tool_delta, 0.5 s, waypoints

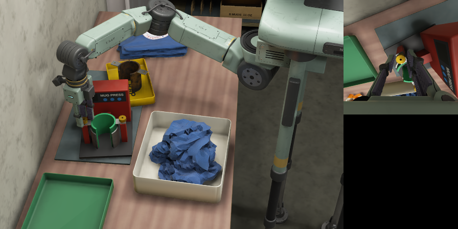R -302 1226 1307, 0 100 0, 42 0 91, 31. Base. Camera 1354, -1 68 73, 100 2 0

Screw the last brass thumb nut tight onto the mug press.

R499500500500500363500
